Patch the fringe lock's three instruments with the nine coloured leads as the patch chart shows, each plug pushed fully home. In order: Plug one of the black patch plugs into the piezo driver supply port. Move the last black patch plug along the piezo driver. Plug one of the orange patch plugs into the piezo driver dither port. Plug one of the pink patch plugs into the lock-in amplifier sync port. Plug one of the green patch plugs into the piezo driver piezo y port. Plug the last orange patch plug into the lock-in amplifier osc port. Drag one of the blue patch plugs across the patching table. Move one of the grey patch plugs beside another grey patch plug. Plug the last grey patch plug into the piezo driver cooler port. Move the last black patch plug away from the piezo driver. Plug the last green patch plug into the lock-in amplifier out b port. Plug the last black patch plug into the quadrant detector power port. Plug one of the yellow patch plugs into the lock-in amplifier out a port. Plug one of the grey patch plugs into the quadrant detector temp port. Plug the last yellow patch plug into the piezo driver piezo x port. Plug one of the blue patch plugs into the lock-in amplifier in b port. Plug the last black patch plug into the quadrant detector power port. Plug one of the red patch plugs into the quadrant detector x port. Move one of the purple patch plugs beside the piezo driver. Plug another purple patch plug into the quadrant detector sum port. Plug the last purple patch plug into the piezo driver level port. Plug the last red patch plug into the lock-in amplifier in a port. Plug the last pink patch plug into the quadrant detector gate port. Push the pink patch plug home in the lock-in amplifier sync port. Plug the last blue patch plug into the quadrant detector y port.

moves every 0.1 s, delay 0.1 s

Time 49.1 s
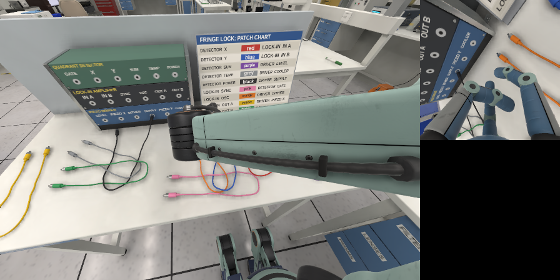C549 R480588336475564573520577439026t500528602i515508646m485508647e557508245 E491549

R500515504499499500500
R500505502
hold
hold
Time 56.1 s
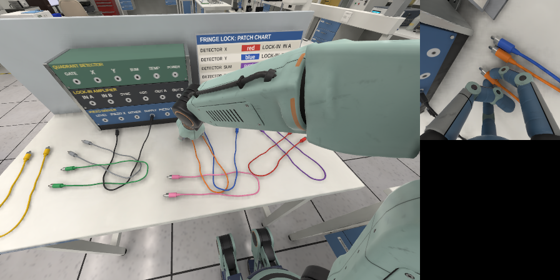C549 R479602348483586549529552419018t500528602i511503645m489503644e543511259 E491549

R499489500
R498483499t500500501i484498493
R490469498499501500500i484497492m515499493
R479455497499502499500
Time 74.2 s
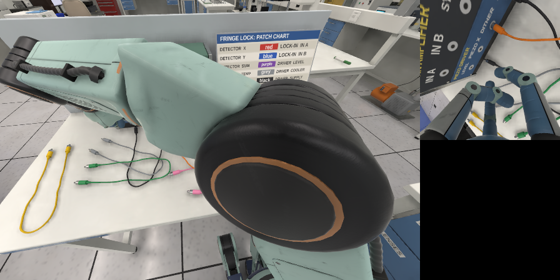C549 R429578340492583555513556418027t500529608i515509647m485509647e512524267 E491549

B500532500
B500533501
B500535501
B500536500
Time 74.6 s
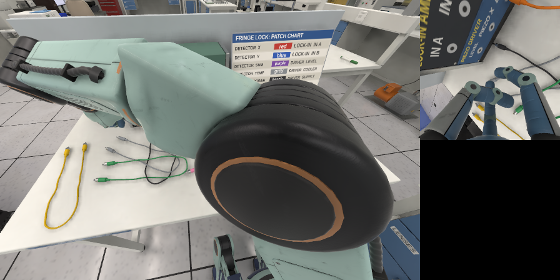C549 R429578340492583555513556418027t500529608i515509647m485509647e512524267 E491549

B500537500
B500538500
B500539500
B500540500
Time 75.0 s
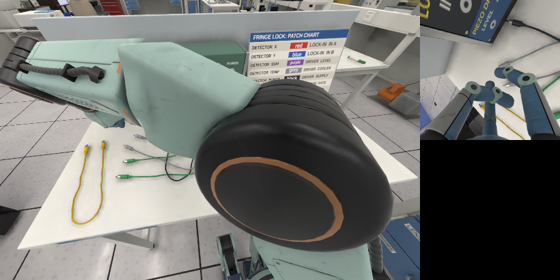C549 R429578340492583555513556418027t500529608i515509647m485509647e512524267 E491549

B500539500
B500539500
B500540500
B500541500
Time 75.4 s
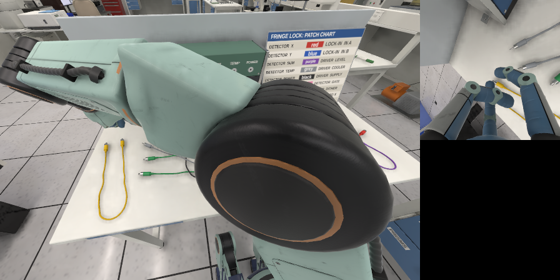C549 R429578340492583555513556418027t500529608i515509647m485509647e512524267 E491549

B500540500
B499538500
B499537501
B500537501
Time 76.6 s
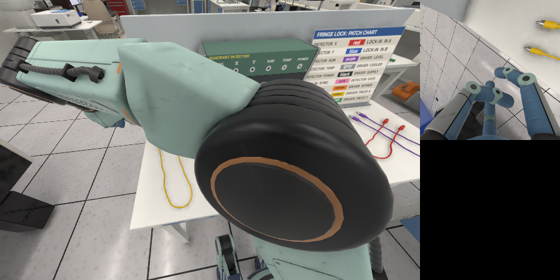C549 R429578340492583555513556418027t500529608i515509647m485509647e512524267 E491549

B500521500
B500519500
B500516500
B500514500
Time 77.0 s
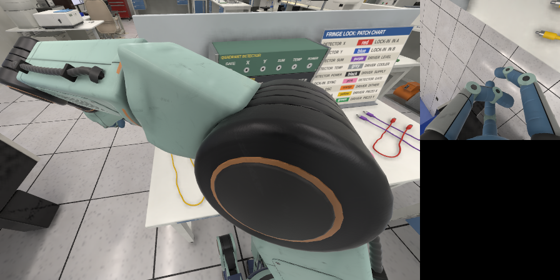C549 R429578340492583555513556418027t500529608i515509647m485509647e512524267 E491549

B500511500
B500509500
B500506500
hold
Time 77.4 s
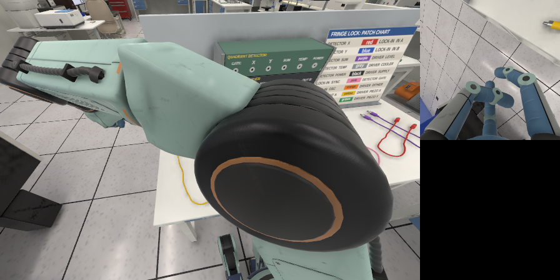C549 R429578340492583555513556418027t500529608i515509647m485509647e512524267 E491549

hold
hold
hold
hold
R509500499497508501500
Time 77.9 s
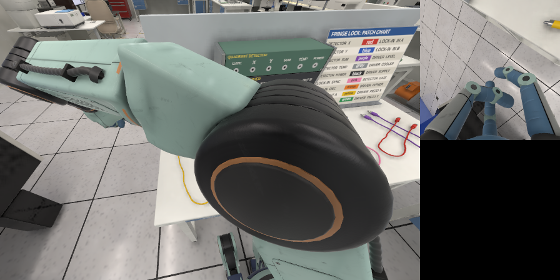C549 R429578340492583555513556418027t500529608i515509647m485509647e512524267 E491549

R520501498495516503500
R531502497492524504500
R538502496490531505500
R542502496490535505500
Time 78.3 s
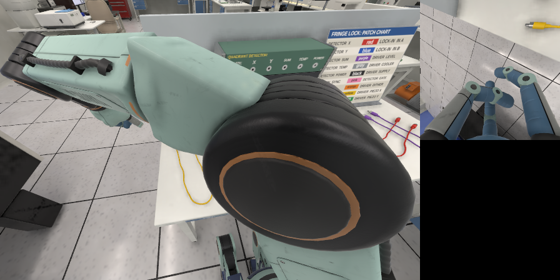C549 R439578339502588548487548413027t500529608i515509647m485509647e515523268 E491549

R543503496491536505500
R545502496491537505500
R545503496491538504500
R544503496492538503500
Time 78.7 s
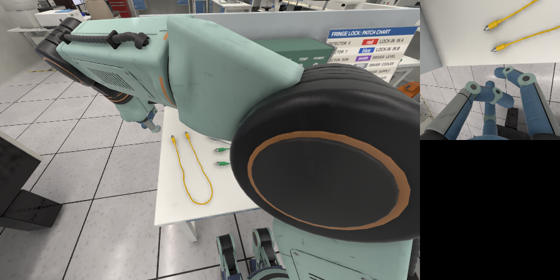C549 R458579336516594531439534428027t500529608i515509647m485509647e521521269 E491549

R544503497493537503500
R545502497493537503500
R545502496494538502500
R544503496494538502500
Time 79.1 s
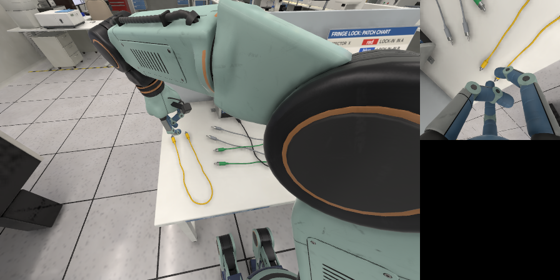C549 R478581334523597510408525469027t500529608i515509647m485509647e529519269 E491549

R545503496494538502500
R544502496494537501500
R544503496494537500500
R544504496495536499500
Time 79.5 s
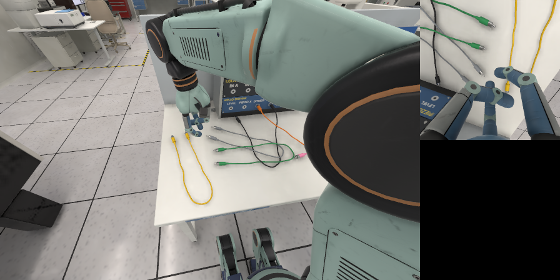C549 R497582332520597489405522523027t500529608i515509647m485509647e537516268 E491549

R545504496495537499500
R544503496495537500500
R545504496494537499500
R546505496494537499500
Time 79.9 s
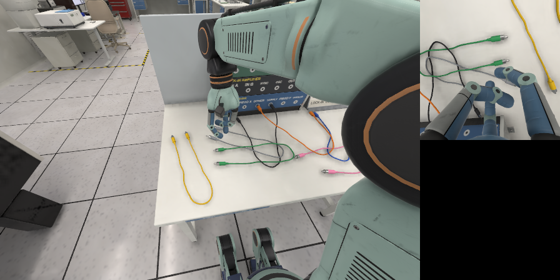C549 R516584330509596473432526568027t500529608i515509647m485509647e544514266 E491549

R545505496494536499500
R545504495493536498500
R546505495493536498500
R546506495493536499500
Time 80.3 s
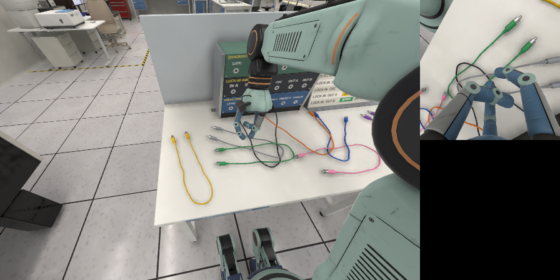C549 R536586327492592463478535591027t500529608i515509647m485509647e548513265 E491549

R547506494492537499500
R547505495492536499500
R546505495492535499500
R548505494491536499500
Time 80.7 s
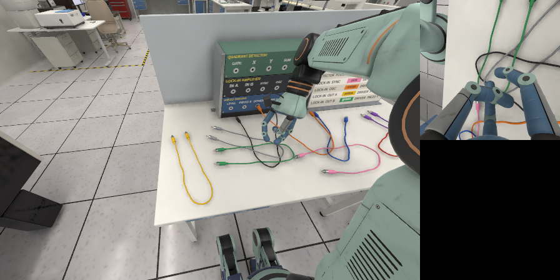C549 R556588325471588462529546584027t500529608i515509647m485509647e554514267 E491549

R548506493490536500500
R547506493490535501500
R545505494491533502500
R537504495492527502500
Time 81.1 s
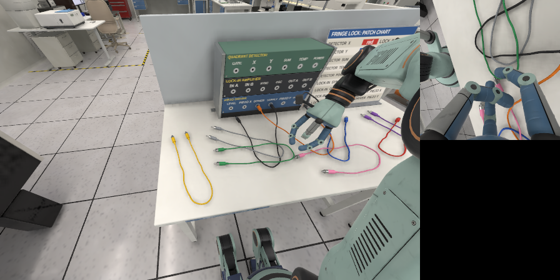C549 R576590323451582471565556550027t500529608i515509647m485509647e562516270 E491549

R527504496494520501500
R514502498497510500500
hold
R500500500
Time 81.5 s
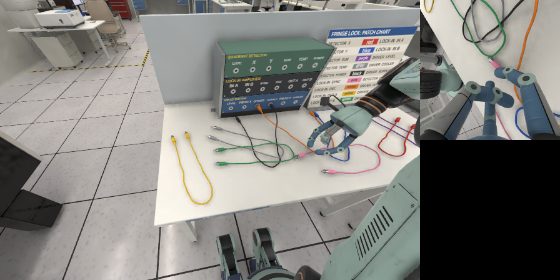C549 R585591321443579478574561529027t500529608i515509647m485509647e566517272 E491549

hold
R499501500500500499500
R495506500501501497500
R490512500502502495500
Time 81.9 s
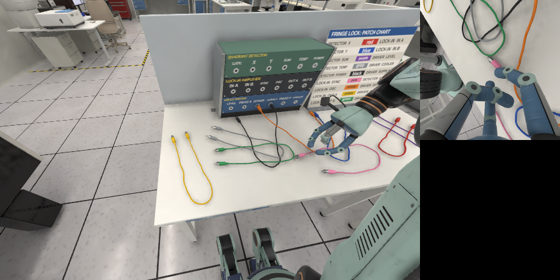C549 R585592321445581479576559529027t500529608i515509647m485509647e565517271 E491549

R488517500502502494500
R489519500502502494500
R493517500502501496500
R497513500
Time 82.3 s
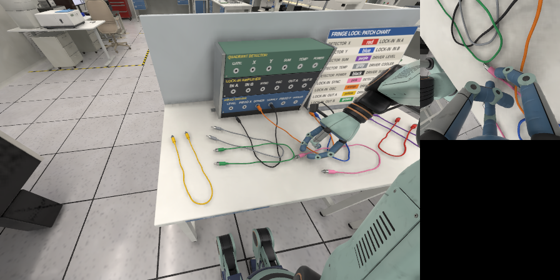C549 R580599322450585482580553528027t500529608i515509647m485509647e561515268 E491549

R499507500
Ri502503501m499503501
Ri503507503m498507503
Ri504509503m497510503
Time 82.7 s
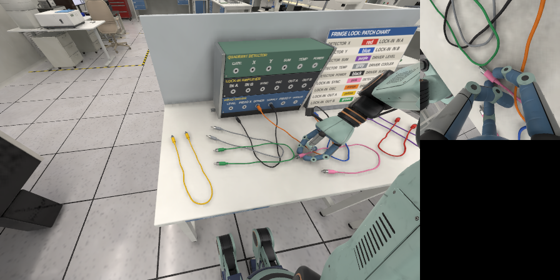C549 R580601322451586483581552528023t500529608i514506645m486506645e561515268 E491549

Ri492501501m509501501
R500504500i483494492m517495492
Ri484494491
Ri487497492m513498492
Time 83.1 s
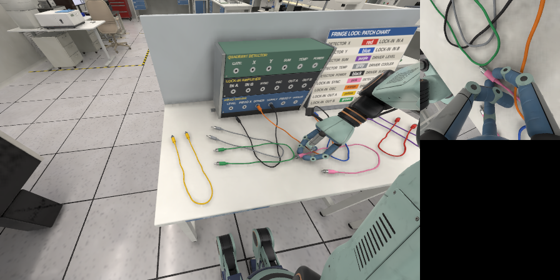C549 R580601322451586483581552528019t500529608i512504646m489503645e561515268 E491549

Ri488501494m512501494
Rm511502495
hold
hold
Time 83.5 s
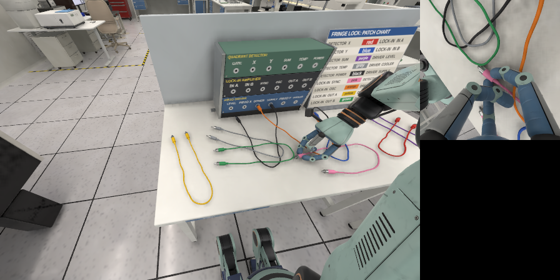C549 R580601322451586483581552528019t500529608i512503644m489502644e561515268 E491549

hold
hold
Ri488497496m512497496
Ri482495489m517495489
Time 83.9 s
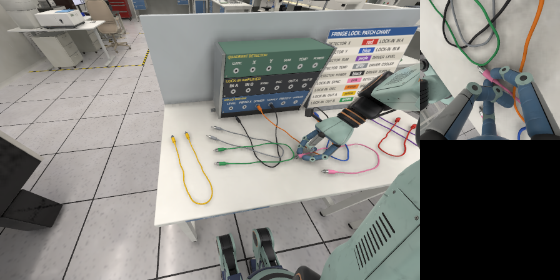C549 R580601322451586483581552528019t500529608i512503644m489502644e561515268 E491549

hold
hold
Ri483498490m516499491
Rm516500492
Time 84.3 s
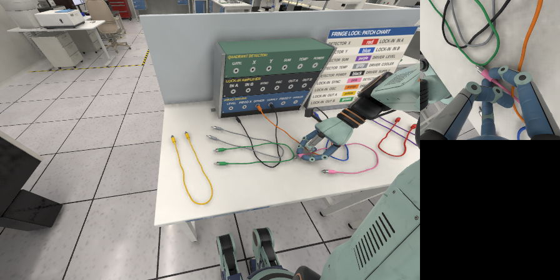C549 R580602321451585483581552528018t500529608i511500643m490499642e561515268 E491549

hold
hold
hold
hold
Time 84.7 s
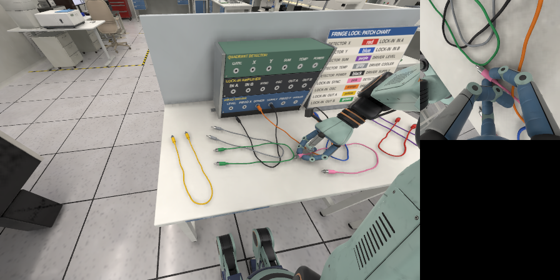C549 R580602321451585483581552528018t500529608i511501643m490499642e561515268 E491549

R500497500
R500494500
R500492500
R500491500
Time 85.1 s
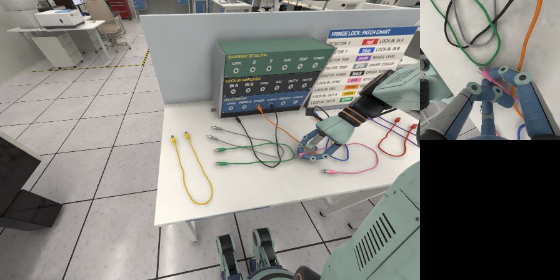C549 R580600321451585483581552528018t500529608i511501643m490499642e561515268 E491549

R500488500
R499482501499503498500
R496467504497511493500
R493452507496519488500
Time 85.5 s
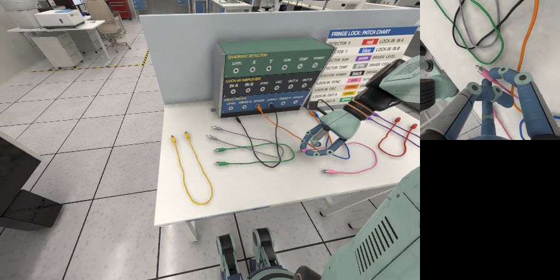C549 R580590322454587485585548521018t500529608i511501643m490499642e558513264 E491549

R490449509496527485500
R488453511497533484500
R488457512500535486500
R486460514503537488500
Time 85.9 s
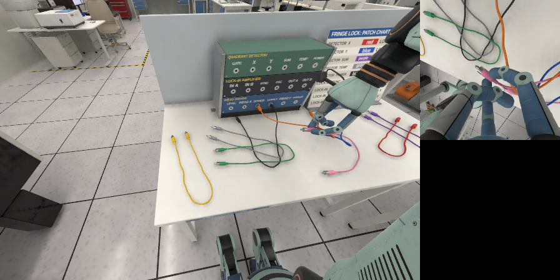C549 R576570327471596498594528478018t500529608i511501643m490499642e550509253 E491549

R482468519506539492500
R478479524508539495500
R475490530510538499500
R472498533512537502500
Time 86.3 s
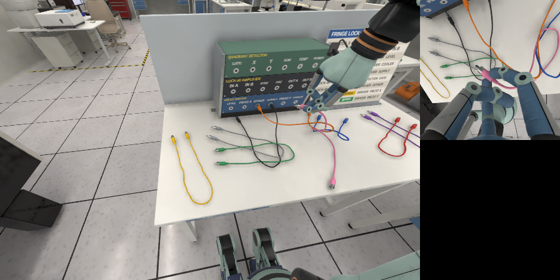C549 R567560338486597521569525432018t500529608i511501643m490499642e546508244 E491549

R471502535514537507500
R471505535515535510500
R475513537514529511500
R479521539512522510500
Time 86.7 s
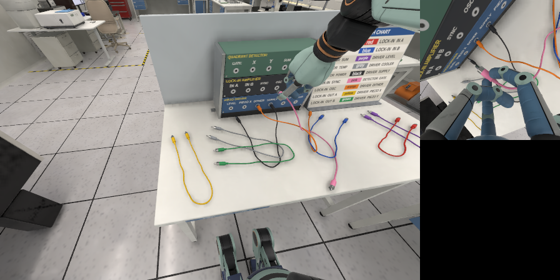C549 R555562355492589545525546415018t500529608i511501643m490499642e547507240 E491549

R487524533507512506500
R493521523503505503500
R498513512
hold
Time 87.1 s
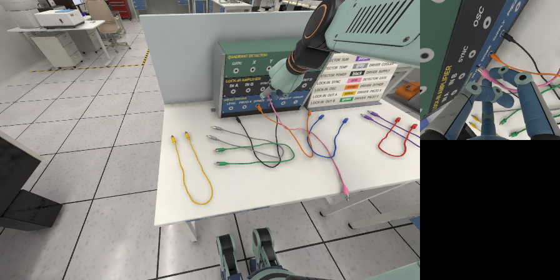C549 R551570365492586551513552415018t500529608i511501643m490499642e548508246 E491549

R500501500
hold
hold
hold
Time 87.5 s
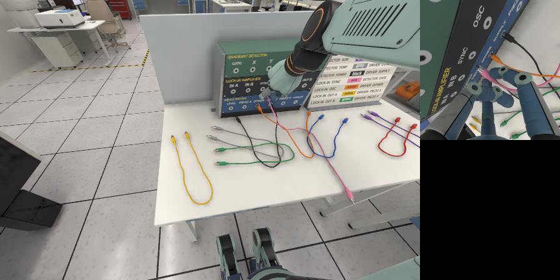C549 R551570365492585551513552416018t500529608i511501643m490499642e548508247 E491549

R502503504498500499500
R503505508497501499500
R502505510497501500500
R501503509498500500500
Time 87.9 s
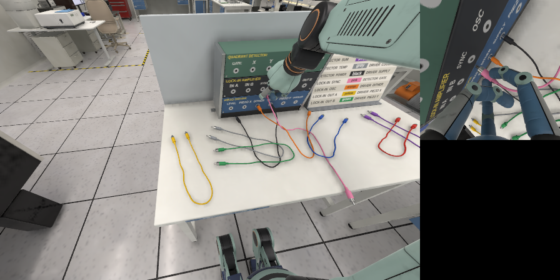C549 R552572368493587548512549414018t500529608i511501643m490499642e549509251 E491549

R500501507
R500500506
R499499505
R499500504
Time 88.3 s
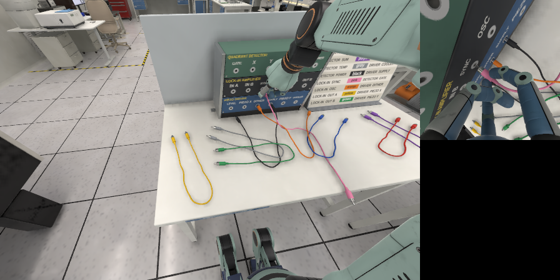C549 R552572371493588548513548413017t500529608i510501643m490500642e549510254 E491549

R499500504
R499500505
hold
hold
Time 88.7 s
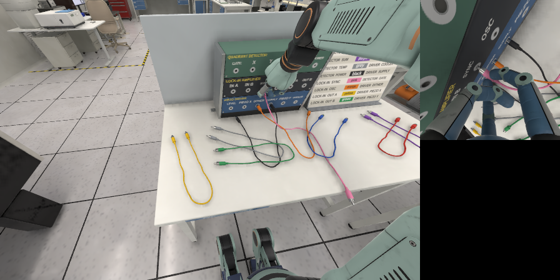C549 R552572372493588548513548413017t500529608i510503643m490501643e549510255 E491549

hold
hold
hold
hold
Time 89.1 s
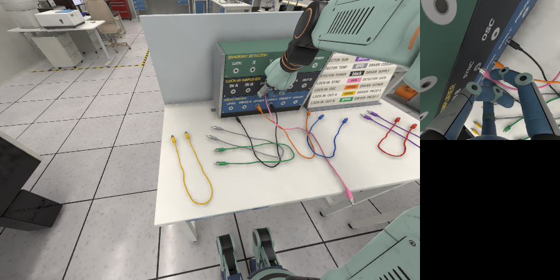C549 R552572372493588548513548413017t500529608i510503643m490501643e549510255 E491549

hold
hold
Ri486495492m516495491
Ri483494489m517495489
